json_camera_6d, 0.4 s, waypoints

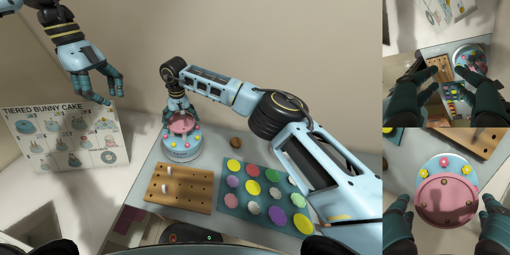R -47 -33 563, 3 65 76, -96 23 -16, 112, tips 19 -73 127, 19 72 127, -19 72 127, -19 -72 127. L -236 -89 366, 16 71 69, 45 -67 59, 29, tips 19 23 131, 19 -22 131, -19 -22 131, -19 23 131. Base. Camera 578, 0 -66 -75
{"right": {"position": [-0.047, -0.033, 0.563], "rotation": [0.278, 0.725, -0.630, -0.960, 0.228, -0.161], "gripper": 0.112, "thumb": [0.019, -0.073, 0.127], "index": [0.019, 0.072, 0.127], "middle": [-0.019, 0.072, 0.127], "ring": [-0.019, -0.072, 0.127]}, "left": {"position": [-0.236, -0.089, 0.366], "rotation": [-0.881, -0.211, 0.423, 0.445, -0.671, 0.592], "gripper": 0.029, "thumb": [0.019, 0.023, 0.131], "index": [0.019, -0.022, 0.131], "middle": [-0.019, -0.022, 0.131], "ring": [-0.019, 0.023, 0.131]}, "base": [0.000, 0.000, 0.000]}

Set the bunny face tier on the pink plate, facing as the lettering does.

{"right": {"position": [-0.047, -0.045, 0.549], "rotation": [0.285, 0.725, -0.627, -0.958, 0.231, -0.168], "gripper": 0.112, "thumb": [0.019, -0.074, 0.127], "index": [0.019, 0.073, 0.127], "middle": [-0.019, 0.073, 0.127], "ring": [-0.019, -0.073, 0.127]}, "left": {"position": [-0.235, -0.089, 0.365], "rotation": [-0.881, -0.211, 0.423, 0.445, -0.672, 0.592], "gripper": 0.029, "thumb": [0.019, 0.023, 0.131], "index": [0.019, -0.023, 0.132], "middle": [-0.019, -0.023, 0.132], "ring": [-0.019, 0.023, 0.132]}, "base": [0.001, 0.001, 0.000]}
